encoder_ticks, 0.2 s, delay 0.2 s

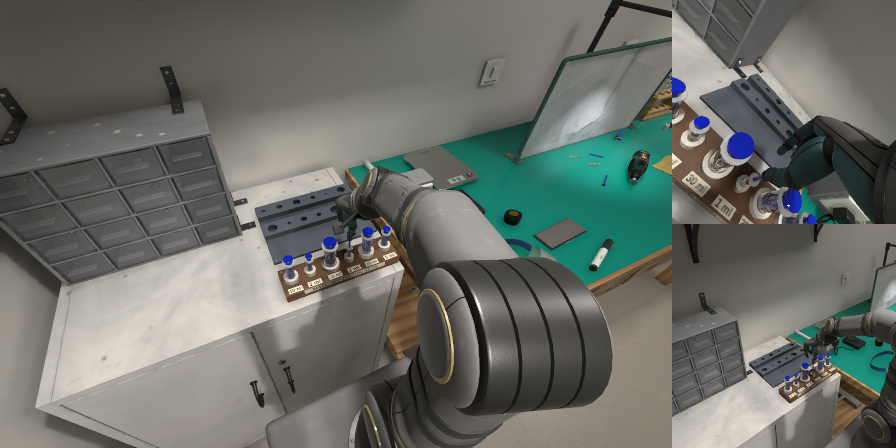R joints 9 -9 -11 128 22 27 -36, 431 -86 103, 0 0 -100, 100 -1 0, 12, tips 13 21 105, 13 56 106, 5 36 62. Torso joints 537. Base. Head -24 46. Camera 13 126 603, 63 -28 -72, -41 -91 0
2145,1949,1922,3507,2303,2351,1633,12,13,21,105,13,56,106,5,36,62,537,0,0,2048,1774,2571

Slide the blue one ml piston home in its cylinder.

2131,1970,1904,3532,2353,2311,1578,12,12,23,105,13,57,106,5,36,62,537,0,0,2048,1774,2571
